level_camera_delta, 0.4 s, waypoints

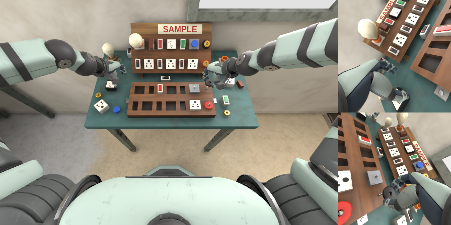R 172 487 394, 1 100 0, -50 0 86, 30, tips 13 16 104, 20 60 105, 5 59 105, -8 36 47. L -215 498 415, 0 100 0, -27 0 -96, 60, tips 13 -3 104, 20 -76 105, 5 -76 105, -8 -34 55. Base. Head 0 63. Camera 570, 0 89 45, 100 0 0

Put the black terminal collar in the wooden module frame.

R495513496500500500485t501514497i499492498m500494498r500500500 L445522505500474500501t500500500i500501500m500500500r500500500 B500500500
